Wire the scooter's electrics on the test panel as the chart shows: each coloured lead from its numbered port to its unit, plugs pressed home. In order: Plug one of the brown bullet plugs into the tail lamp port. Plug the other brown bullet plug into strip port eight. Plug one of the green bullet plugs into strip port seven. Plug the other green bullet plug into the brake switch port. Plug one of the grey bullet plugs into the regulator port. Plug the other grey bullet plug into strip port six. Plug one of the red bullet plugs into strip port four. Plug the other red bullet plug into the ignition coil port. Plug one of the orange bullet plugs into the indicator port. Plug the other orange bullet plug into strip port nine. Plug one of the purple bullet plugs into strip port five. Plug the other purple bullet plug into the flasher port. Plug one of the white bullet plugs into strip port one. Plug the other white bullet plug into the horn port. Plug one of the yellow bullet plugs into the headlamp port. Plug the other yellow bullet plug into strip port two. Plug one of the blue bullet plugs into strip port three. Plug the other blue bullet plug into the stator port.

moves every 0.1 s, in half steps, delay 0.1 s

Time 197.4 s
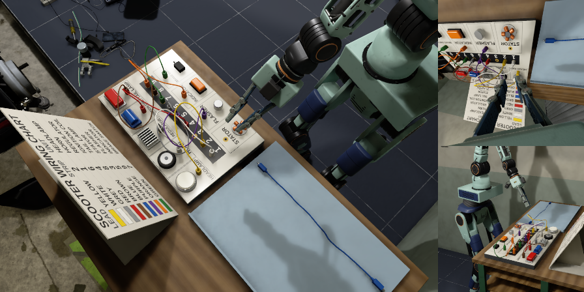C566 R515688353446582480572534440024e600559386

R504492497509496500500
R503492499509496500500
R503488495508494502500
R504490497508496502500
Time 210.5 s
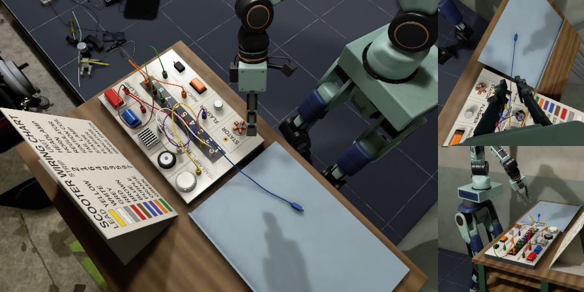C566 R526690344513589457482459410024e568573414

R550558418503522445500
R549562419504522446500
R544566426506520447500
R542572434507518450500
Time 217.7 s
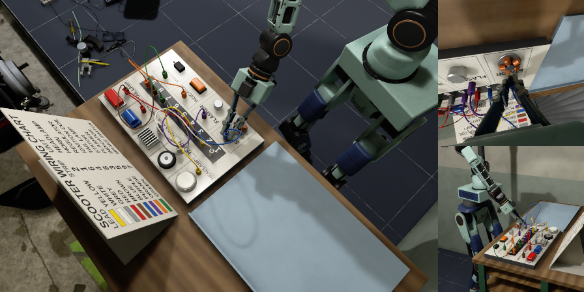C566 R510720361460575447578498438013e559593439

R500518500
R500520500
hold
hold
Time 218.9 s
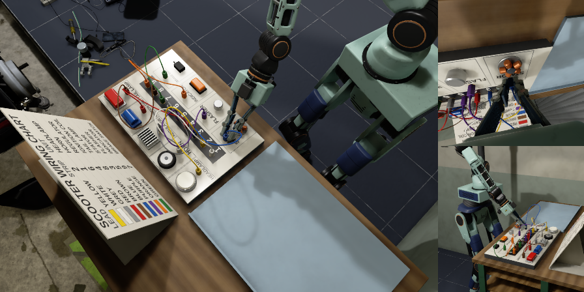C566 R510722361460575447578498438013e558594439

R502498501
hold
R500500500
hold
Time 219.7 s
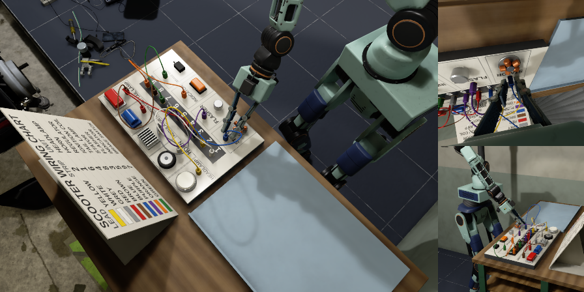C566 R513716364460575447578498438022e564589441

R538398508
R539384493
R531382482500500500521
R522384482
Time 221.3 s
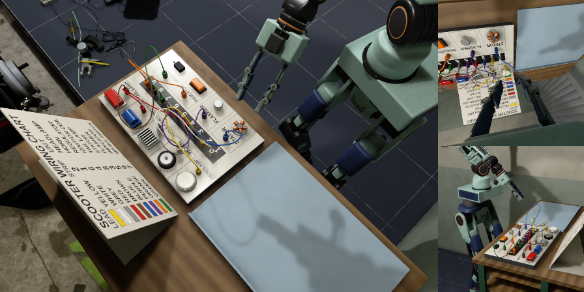C566 R523676361460575448578498438045e604572446

hold
hold
hold
hold
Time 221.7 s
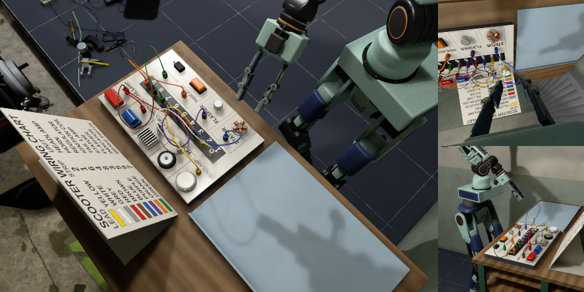C566 R523676361460575448578498438045e604572446

done
